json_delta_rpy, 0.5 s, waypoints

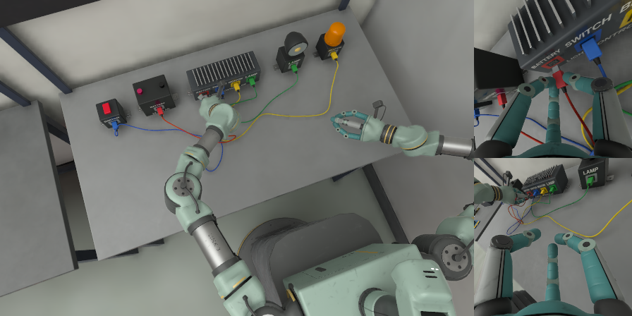R 491 -242 139, 68 59 -44, 1 -60 -80, 20, tips 0 -31 147, 10 6 146, -10 5 146. L 744 155 53, 65 14 -74, 3 -99 -16, 9, tips 0 26 146, 4 -1 147, -6 -1 147. Base. Camera 245 227 1129, 23 -10 -97, -34 -94 2

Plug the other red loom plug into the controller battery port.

{"right": {"position": {"x": -0.4, "y": 0.5, "z": 0.6}, "rotation": {"roll": 0.0, "pitch": -0.1, "yaw": 0.0}, "index": {"index_x": 0.1, "index_y": 0.1, "index_z": 0.0}, "middle": {"middle_x": 0.0, "middle_y": 0.1, "middle_z": 0.0}}, "left": {"position": {"x": 13.5, "y": 0.3, "z": 1.3}, "rotation": {"roll": -0.1, "pitch": -0.5, "yaw": 0.0}, "grip": 0.15, "thumb": {"thumb_x": 0.0, "thumb_y": -16.6, "thumb_z": -7.2}, "index": {"index_x": -24.2, "index_y": 12.9, "index_z": -19.1}, "middle": {"middle_x": 25.2, "middle_y": 12.9, "middle_z": -19.1}}, "base": {"forward": 0.1, "left": 0.1, "turn_left": 0.0}}
